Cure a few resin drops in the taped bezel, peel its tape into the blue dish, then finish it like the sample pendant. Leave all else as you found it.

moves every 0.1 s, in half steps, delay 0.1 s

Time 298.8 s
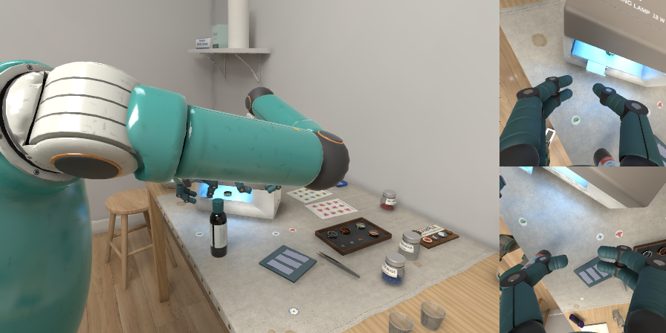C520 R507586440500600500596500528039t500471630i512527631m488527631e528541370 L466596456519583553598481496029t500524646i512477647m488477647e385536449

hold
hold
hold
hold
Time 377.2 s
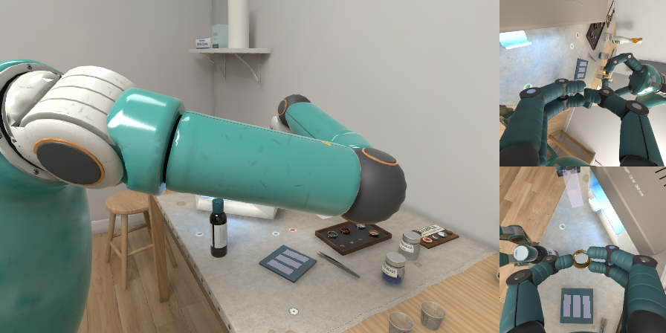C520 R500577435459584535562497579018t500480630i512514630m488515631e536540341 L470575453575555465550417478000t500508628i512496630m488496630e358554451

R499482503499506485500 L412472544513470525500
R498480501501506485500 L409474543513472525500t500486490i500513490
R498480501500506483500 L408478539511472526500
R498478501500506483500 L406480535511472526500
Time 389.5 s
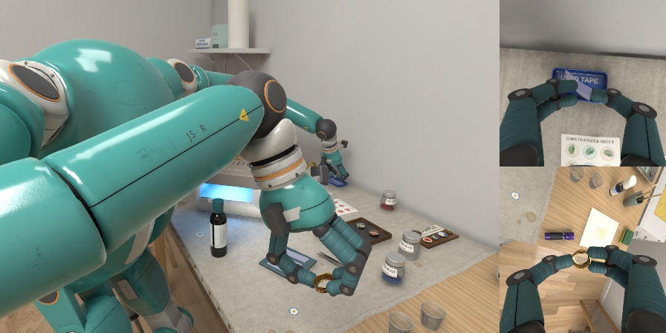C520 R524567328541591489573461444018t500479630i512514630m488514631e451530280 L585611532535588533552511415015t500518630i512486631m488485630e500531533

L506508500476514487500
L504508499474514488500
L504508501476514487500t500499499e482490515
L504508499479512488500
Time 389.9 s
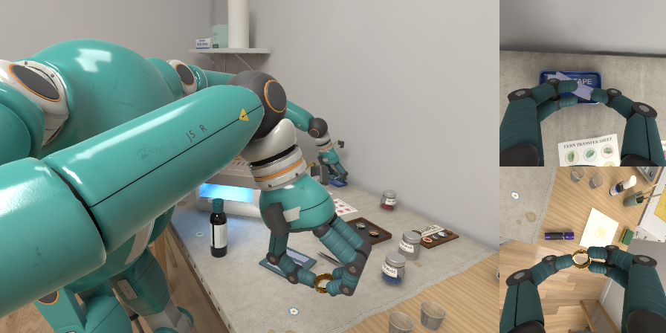C520 R524567328541591489573461444018t500479630i512514630m488514631e451530280 L587613531546588513543491410016t500519631i512485630m488485630e494530537

L502506499485508493500m500500501
L503506501490506495500t500496498i500501500m500501500
Rt500509496m500490494 Lt500496498i500503498m500502499
Lt500499501i500501500m500501500
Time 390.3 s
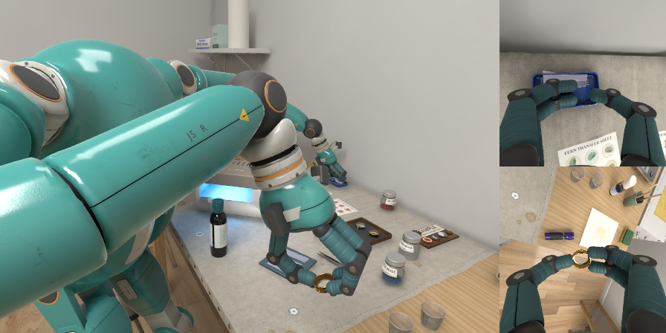C520 R524567328541591489573461444018t500479630i512514630m488514631e451530280 L588614531551586502537480409013t500516629i512486631m488486630e492529539

Lt500500501m500500501
Li500499501m500499501
hold
hold
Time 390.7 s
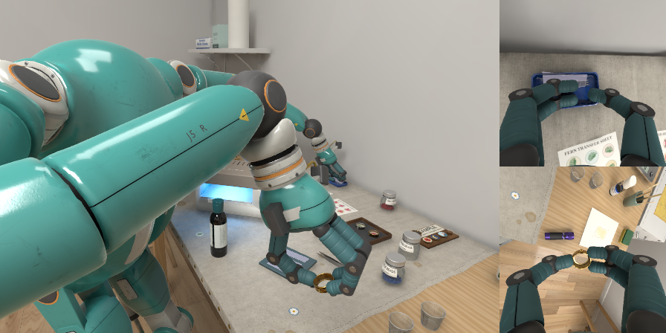C520 R524567328541591489573460444018t500479630i512514630m488514631e451530280 L588614531551586502536480409012t500515630i512486631m488486631e492529539

L499496498t500508500i500491500m500492500
L500490500t500509500m500491500
L500484500
L500478500t500503500
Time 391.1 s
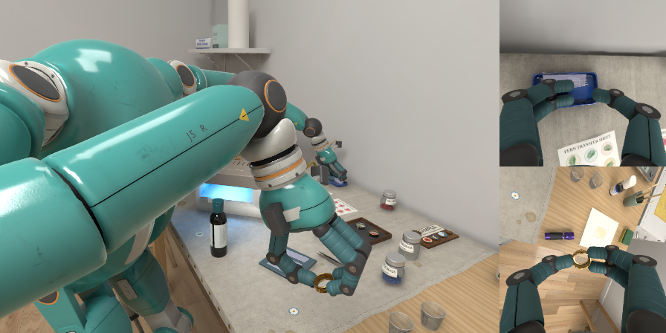C520 R524567328541591489573460444018t500479630i512514630m488514631e451530280 L588612531551586502536480409026t500522630i512479631m488479631e492529539

L497466499501500502500
L495458498502498506500
L487452494507496513500
L480452490511494519500
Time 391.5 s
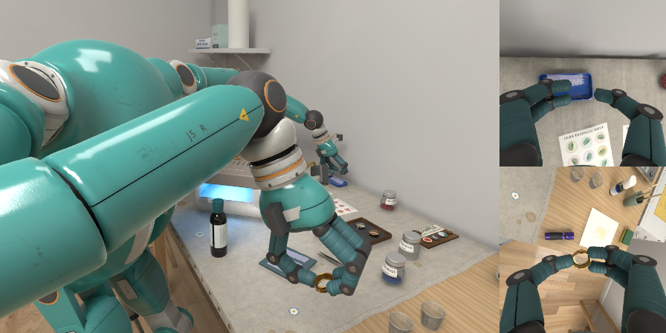C520 R524567328541591489573460444018t500479630i512514630m488514631e451530280 L587605530549587503538482409030t500524630i512477631m488477631e491524540

L479452488512494523500
L479458488510494522500
L484468491508494516500
L490480495506496511500
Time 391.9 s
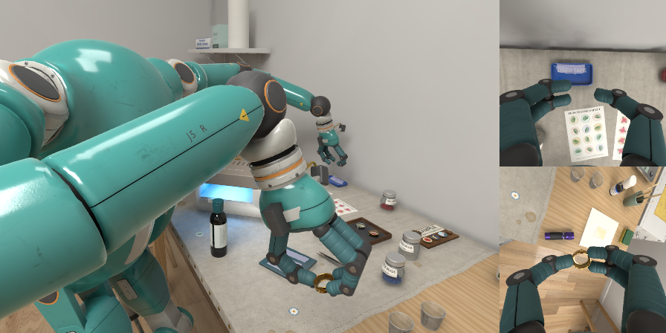C520 R524567328541591489573461444018t500479630i512514630m488514631e451530280 L582595528535593512544495410030t500524630i512477631m488477631e492519539

L495492498
hold
L500500500
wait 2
L495492498t500507501i500493500m500493500
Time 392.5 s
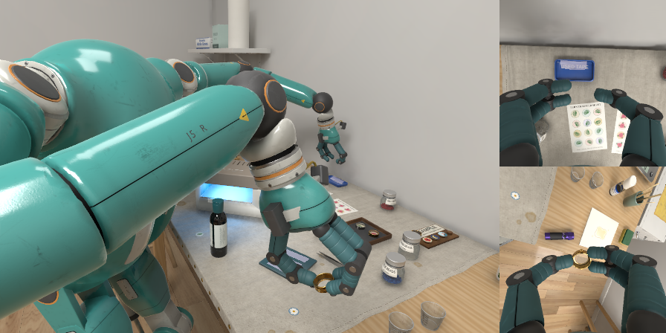C520 R524567328541591489573461444018t500479630i512514630m488514631e451530280 L581594528531594514545499411030t500524630i512477631m488477631e493518538

L487480492t500510501i500490501m500490501
L472462487
L459448479
L442438467
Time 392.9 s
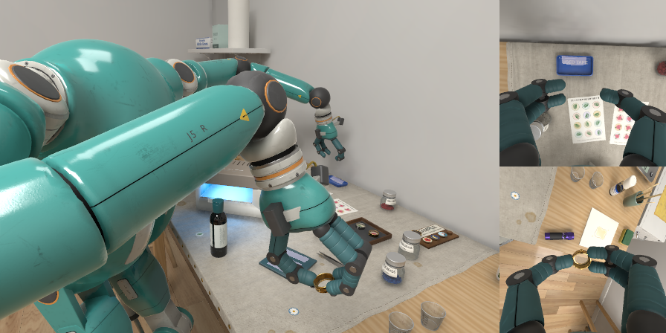C520 R524567328541591489573461444018t500479630i512514630m488514631e451530280 L577588525532594514545499411047t500533631i512469631m488468632e491515540

L430438457499500498500
L421442451501500496500
L419448446502500495500
L419452444502500495500
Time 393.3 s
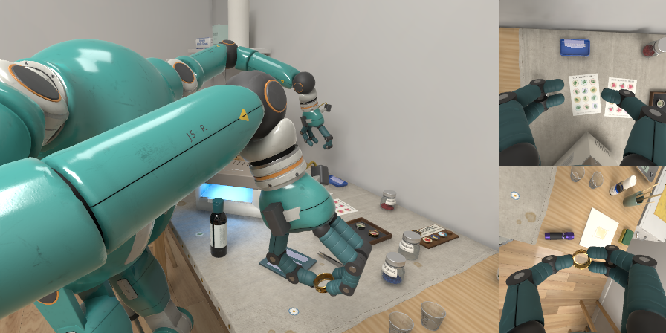C520 R524567328541591489573460444018t500479630i512514630m488514631e451530280 L561575516534593515545498411049t500534631i512468632m488467632e480501543

L421452445501500496500
L428456451501500496500
L439464458501500497500
L457476468501500497500
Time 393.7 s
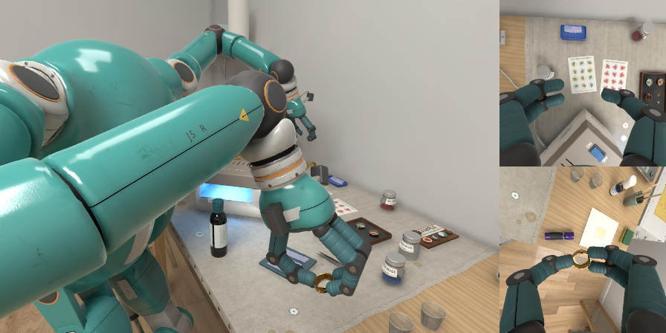C520 R524567328541591489573461444018t500479630i512514630m488514631e451530280 L545565505538591517545498410049t500534631i512468632m488467632e470490542

L474486481
L488492491
hold
hold
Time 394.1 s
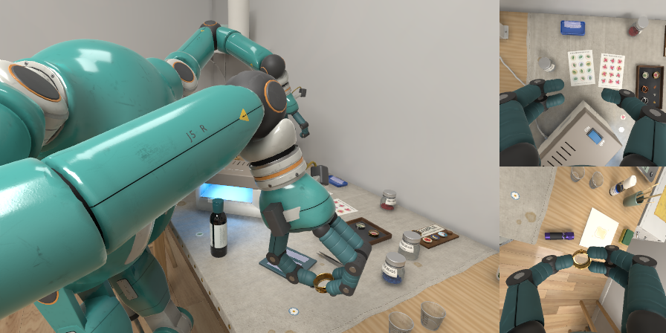C520 R524567328541591489573461444018t500479630i512514630m488514631e451530280 L540562501539590517545498411049t500534631i512468632m488467632e467486542

hold
B500499502
B500498506
B500497513
B499496520
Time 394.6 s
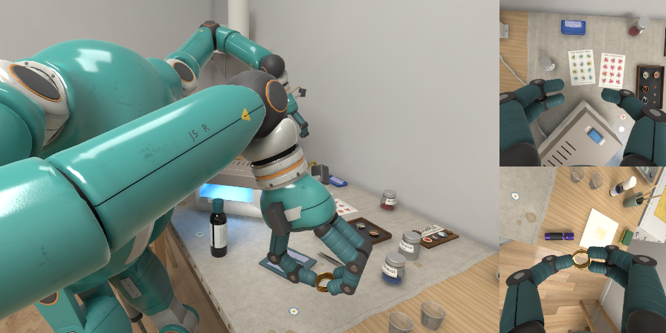C520 R525567328541591490573460444018t500479630i512514630m488514631e452530280 L540562502539591517545498411049t500534631i512468632m488467632e466487542

Ri500491495m500491495 B499494527
B499492533
B500490539
B500489545
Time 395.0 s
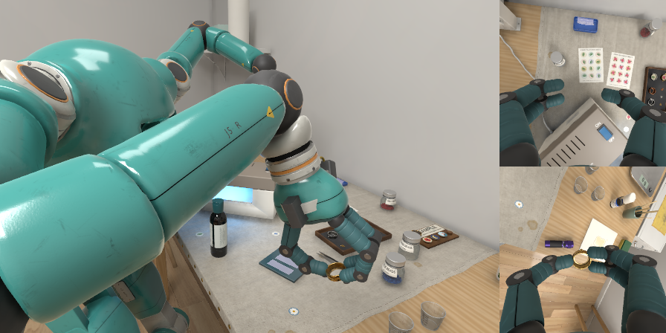C520 R530567334542591493577460450018t500479630i512514631m488515631e462530280 L532562508537591520552498414049t500534631i512468632m488467632e456486542

B499487551
B499486557
B499485562
B499484566
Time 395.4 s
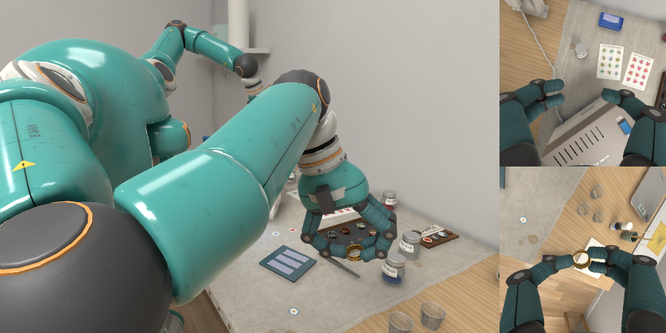C520 R540567346542591499584461462018t500479630i512514631m488515631e480530282 L515562518534591525564498423049t500534631i512468632m488467632e435486541

B500483571
B500482574
B499481577
B499481580
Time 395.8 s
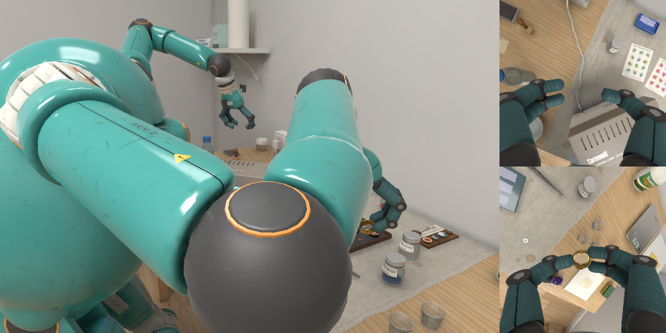C520 R550567365542591508590461480018t500479630i512514631m488515631e505530290 L491562528528591532578497438049t500534631i512468632m488467632e407486534

B500480583
B500480584
B500479585
B499479586
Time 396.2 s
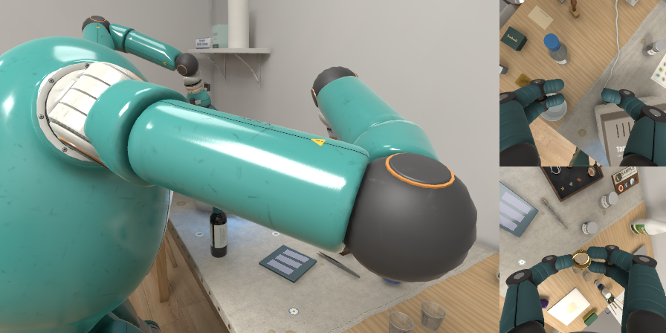C520 R557567389538591518592461503018t500479630i512514631m488515631e531530306 L459562533520591538591497459049t500534631i512468632m488467632e377486518

B499479586
B499480585
B500480584
B500480582
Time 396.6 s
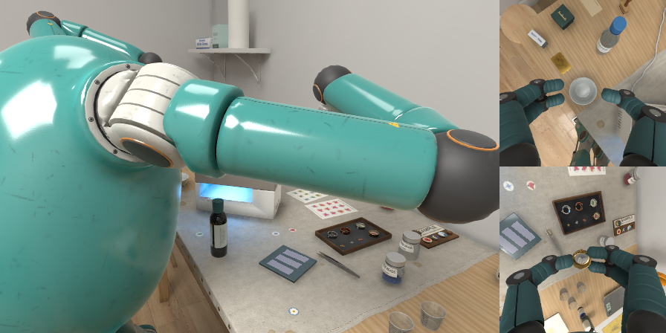C520 R557567415533591527588461526018t500479630i512514631m488515631e554530328 L426562530509590542599497484049t500534631i512468632m488467632e351486494

B500481579
B499481577
B499482574
B499483570
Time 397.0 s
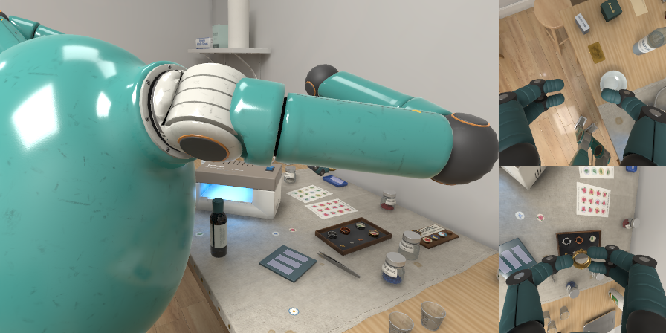C520 R552567439525591534580461546018t500479630i512514631m488515631e569530354 L397562519499591542600497508049t500534631i512468632m488467632e332486466

B500484566
B500485562
B499487556
B499488551
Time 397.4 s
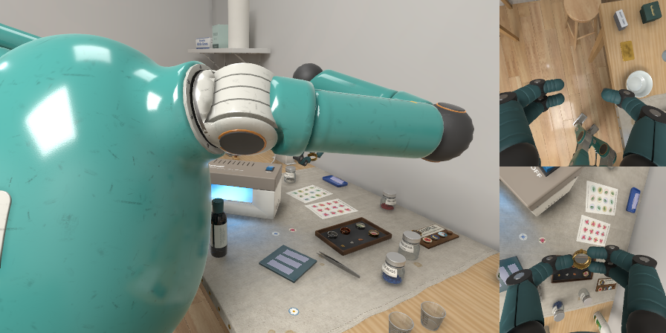C520 R543567458518591538569461561018t500479630i512514631m488515631e577530378 L375562505491591541596497527049t500534631i512468632m488467632e322486441

B499489545
B499490539
B500492532
B500494526
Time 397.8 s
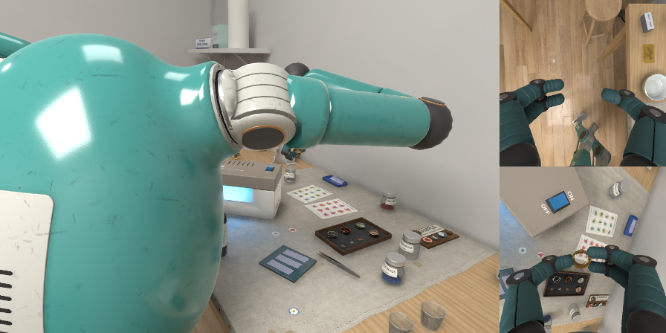C520 R535567469513591540560461570018t500479630i512514631m488515631e580530394 L362562493485591540591498540049t500534631i512468632m488467632e318486422

B500496519
B499497513
hold
hold
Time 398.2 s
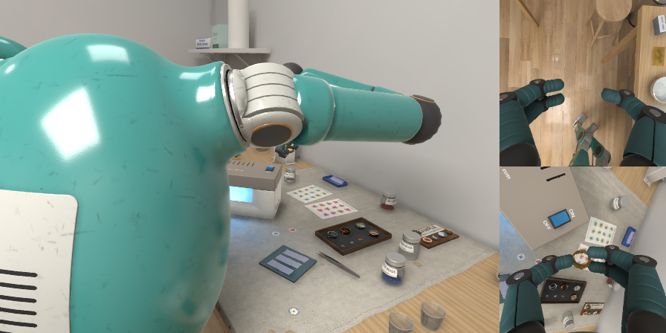C520 R530567474510591541555461574018t500479630i512514631m488515631e580530402 L357562487482591539589498546049t500534631i512468632m488467632e318486413

hold
hold
hold
hold
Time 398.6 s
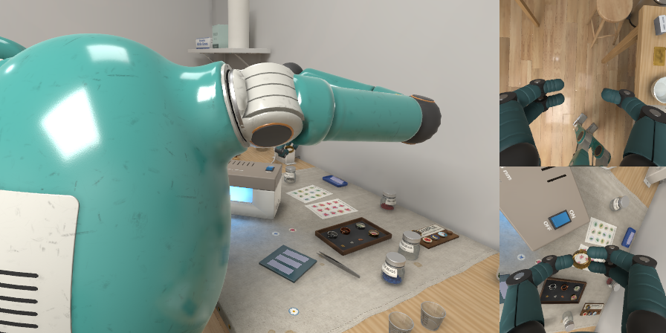C520 R530567474510591541555461574018t500479630i512514631m488515631e580530402 L357562487482591539589498546049t500534631i512468632m488467632e318487413

R509504497498498501500
R521510495i500492495m500492496
R541518490494496500500
R560526485489492500500t500508496
